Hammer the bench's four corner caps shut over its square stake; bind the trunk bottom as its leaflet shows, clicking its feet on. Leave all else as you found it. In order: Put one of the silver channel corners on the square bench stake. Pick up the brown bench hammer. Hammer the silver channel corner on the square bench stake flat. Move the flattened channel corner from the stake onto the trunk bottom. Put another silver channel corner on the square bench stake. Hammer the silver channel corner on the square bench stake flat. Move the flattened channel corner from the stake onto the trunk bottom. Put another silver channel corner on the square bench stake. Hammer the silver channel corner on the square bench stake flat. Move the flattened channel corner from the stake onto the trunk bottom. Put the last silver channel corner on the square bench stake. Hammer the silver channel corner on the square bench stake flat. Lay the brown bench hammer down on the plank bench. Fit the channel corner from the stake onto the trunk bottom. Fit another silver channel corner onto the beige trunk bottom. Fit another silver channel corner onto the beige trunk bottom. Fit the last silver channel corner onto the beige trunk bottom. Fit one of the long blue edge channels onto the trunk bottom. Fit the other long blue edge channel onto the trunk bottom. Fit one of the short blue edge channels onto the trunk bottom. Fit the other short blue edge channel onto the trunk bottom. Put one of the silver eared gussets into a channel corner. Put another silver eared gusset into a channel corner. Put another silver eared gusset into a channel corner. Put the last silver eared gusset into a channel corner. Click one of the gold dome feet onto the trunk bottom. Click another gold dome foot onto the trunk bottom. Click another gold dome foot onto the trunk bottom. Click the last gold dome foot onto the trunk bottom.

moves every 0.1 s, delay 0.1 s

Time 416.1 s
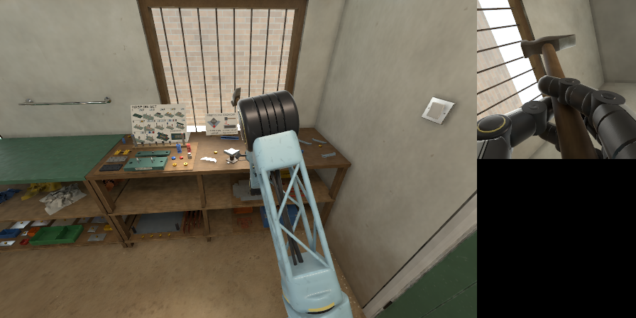C533 R516590454490429570540433438003t500490673i530488670m500516679r470488670e516538349 E488533

R489618542468499494500t500518491m500481492r500500501
R490651540458499492500e484541536
R494662527456500491500e484542533
R495579521478500496500r500498499e492521516
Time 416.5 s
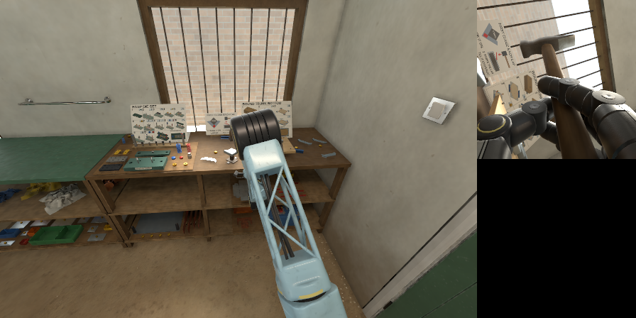C533 R512638468484469594532409475003t500490674i530488670m500516679r470489671e512551359 E488534

R494461528510500504500t500519490i500503502m500483493r500501501e502493497
R495421520518500505500
R501458499509500503500t500520489i500506504m500484494r500499500
R504504483498500500500
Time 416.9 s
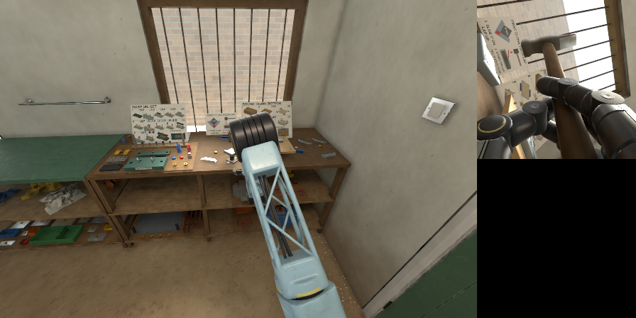C533 R510633477485466593532409472002t500490674i530486669m500516679r470491672e511554362 E488533

R505517479494500499500r500497498
R504515482496500500500
R502517490498500501500
R500518497
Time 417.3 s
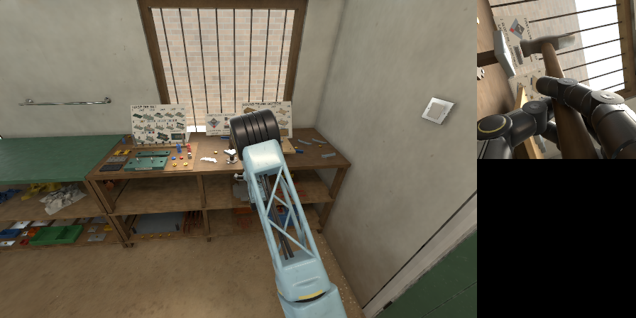C533 R512642469484476596530406482002t500490674i530486669m500516679r470490671e511551360 E488533

R501516499
R500511500
hold
R500497500
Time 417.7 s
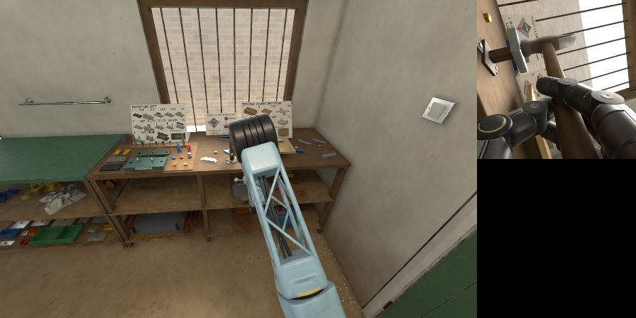C533 R512647468484476596530406482002t500490674i530486669m500516679r470489671e510555363 E488533

R500491500
R498484500
R494479499i500507505
R489474498
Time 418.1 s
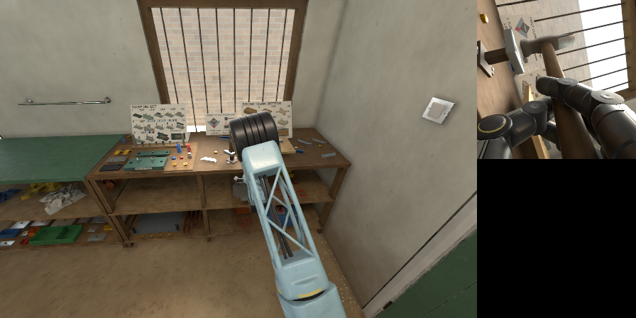C533 R512643468484477596530406482002t500490674i530486669m500516679r470489671e511553361 E488533

R485470497
R485469497
R488474497
R493483498
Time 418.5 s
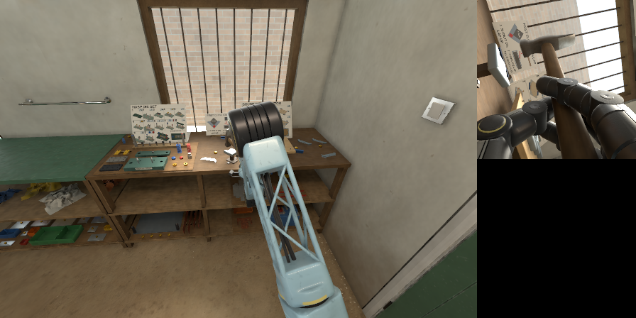C533 R506631467484477596530406482002t500490674i530486670m500516679r470489671e511543351 E488533

hold
hold
hold
R503490497506500503500
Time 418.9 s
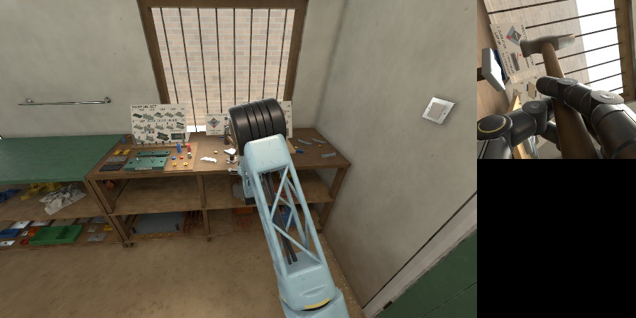C533 R505629467484477596530406482002t500490674i530486670m500516679r470489671e511541350 E488533

R505480494510500503500
R508469491514500504500e500496497
R510463488516500505500e500495497
R512454485520501506500
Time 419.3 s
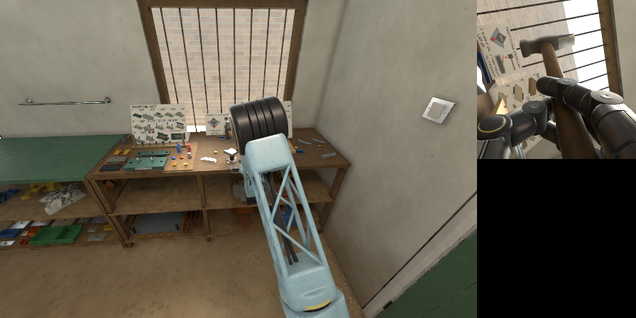C533 R508618463485464592532410471002t500490674i530486670m500516679r470489671e512539348 E488533

R514447484523501506500
R515445484524501506500
R515446484524501506500
R513454486521501505500
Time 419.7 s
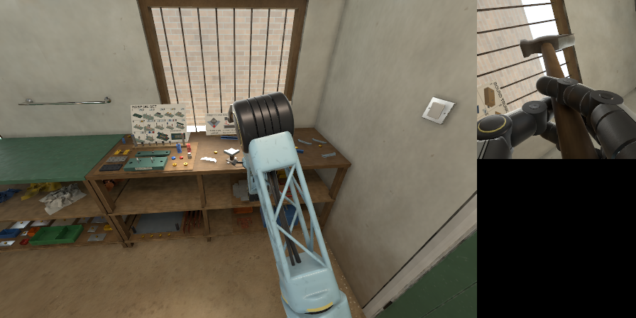C533 R514597456489440579537424447002t500490674i530486670m500516679r470489671e515537347 E488533

R511462489518501505500
R508471492514501504500
R505482496510500503500
R499507504502499501500
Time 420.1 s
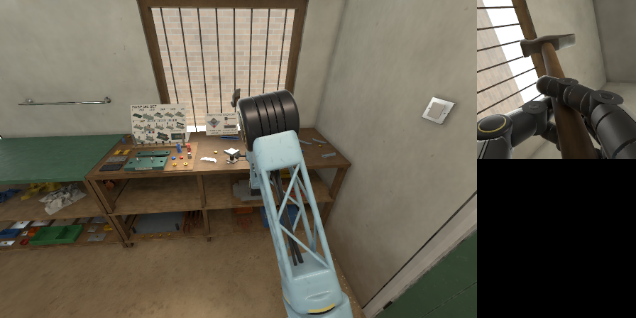C533 R517585452492428568539435435002t500490674i530486670m500516679r470489671e516536346 E488533

R495537515493499499500
R490585532478499496500
R489625543465499494500e485535533
R491656538457500492500e483541535
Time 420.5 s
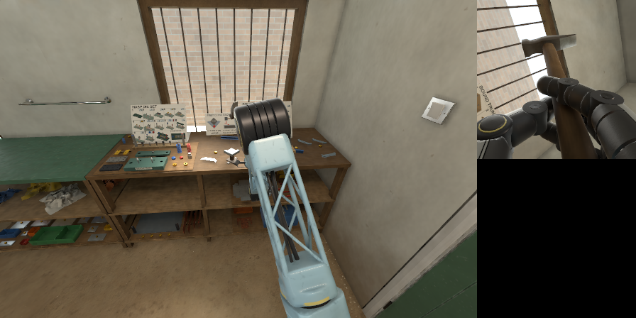C533 R513616464486450585535417457002t500491674i530487670m500516679r470489671e513547356 E488533

R495653524459500492500e486540532
R495557522485500498500e495516513
R493445528514500504500i500503501m500481492r500501501e503487493
R495423516517500505500e505475484
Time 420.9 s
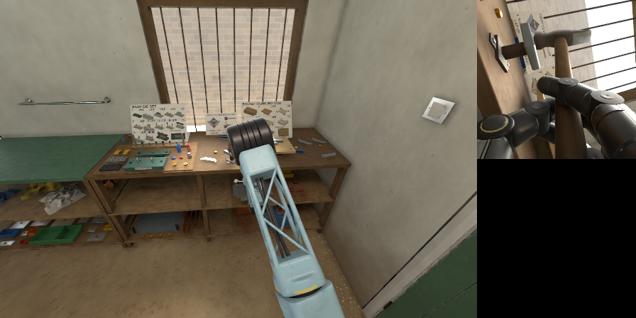C533 R511643475484472595530407478001t500492673i530485669m500516680r470490671e510556363 E488534

R502466495506500503500i500507504m500484493r500498500
R505510481497500500500
R505517480495500499500m500483493r500496498
R504516484496500500500
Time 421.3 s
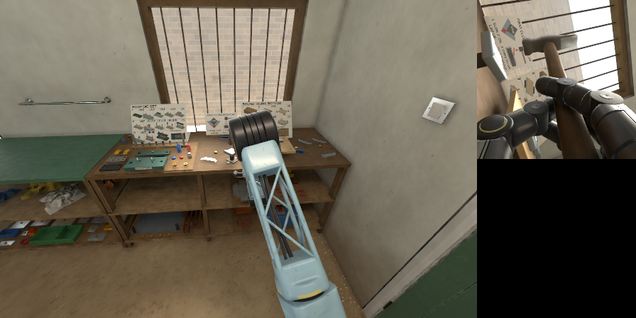C533 R512637472484472595530407478000t500492673i530486669m500516680r470491672e511552360 E488533

R502517492
R500517498
R500515500
R500509500
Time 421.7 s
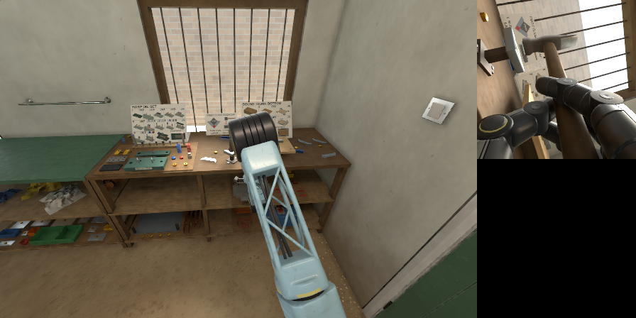C533 R512645469484477596529406482000t500492673i530486670m500516680r470489671e510553361 E488533

hold
R500493500
R500488500i500508504
R497483499
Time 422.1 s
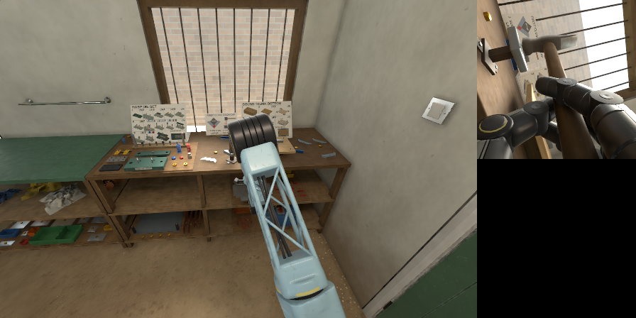C533 R512645469484476596529406482000t500492673i530486670m500516680r470489671e510554362 E488533

R493480498
R487473497
R484469497
R484469497i500508506r500497498
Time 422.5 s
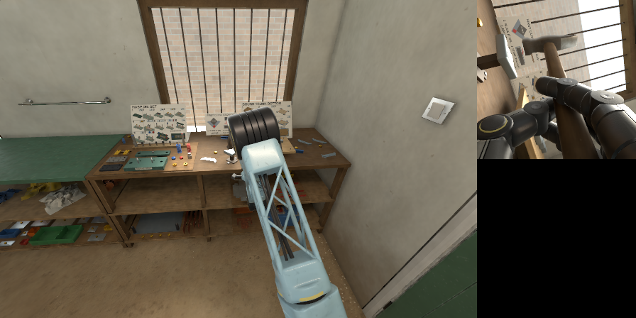C533 R508636468484477596529406482000t500492673i530486669m500516680r470489671e510546355 E488533

R488475498
R493485498
hold
hold
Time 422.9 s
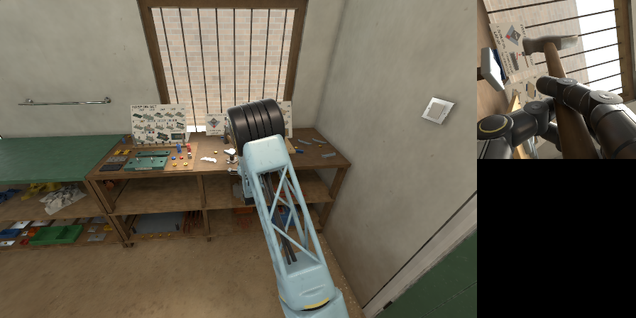C533 R504629467484477596529406482000t500492673i530486671m500516680r470488671e511541350 E488533

hold
R503490497506500502500
R505481494509500503500
R508470491513501503500e499496497
R510463488517501504500e499496497
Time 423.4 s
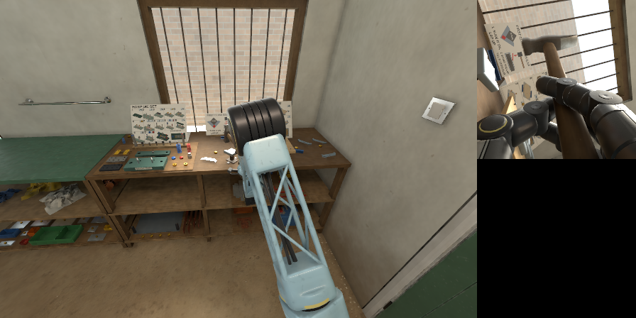C533 R506624465484471594530407477001t500492673i530486671m500516680r470488671e511540349 E488533

R512454486521502504500e501497499
R516448484524502505500e504496500
R517445484525502504500e504496500
R515448484524502504500e504497500
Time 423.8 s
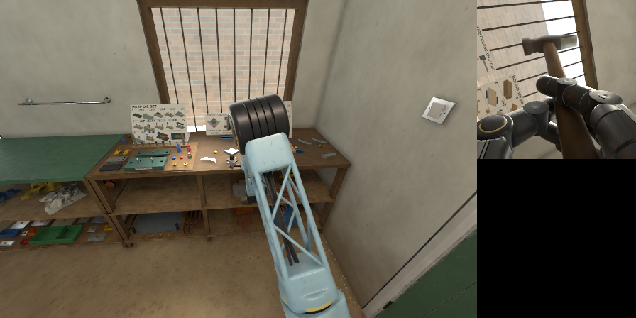C533 R511605459488449585532417454001t500492673i530486671m500516680r470488670e513538347 E488533

R513455487521502504500e502498501
R511463489518502503500e503498502
R508473492514501503500e503498502
R505483495510501502500t500519489i500508504m500484494e501501502
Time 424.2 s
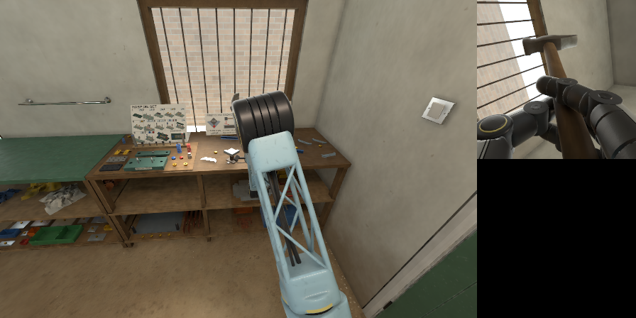C533 R517588453491430571533431436000t500492673i530486671m500516680r470488670e515536346 E488533

R499505503504500501500e497507509
R494534513496499499500e493515517
R490584530480498496500e488527528
R489626542466499494500e486536534
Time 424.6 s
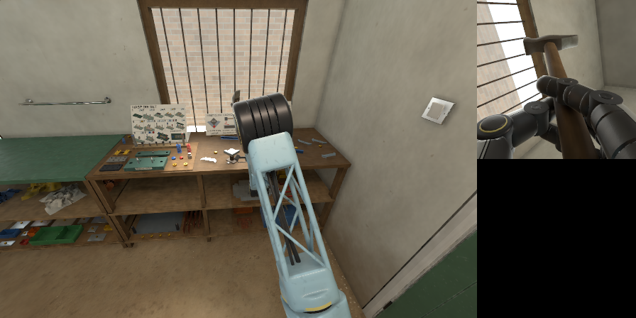C533 R516595456490432573532428438001t500493673i530486671m500517680r470488670e512543352 E488533

R491656538457499492500e485541536
R494653525458500492500e486541532
R495557522484500498500
R493445527514500505500t500517491i500503501m500479491r500502502
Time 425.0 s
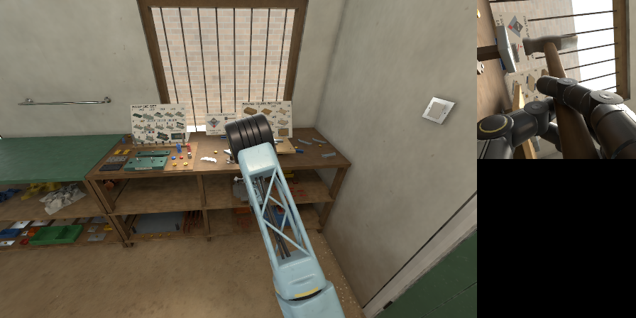C533 R512649469484477596522404481000t500493672i530487671m500517680r470488670e507557363 E488533

R496424516517500505500
R501466495506500502500i500509504m500484493r500499499
R504510481496500500500i500508505r500496498
R505518479494500499500
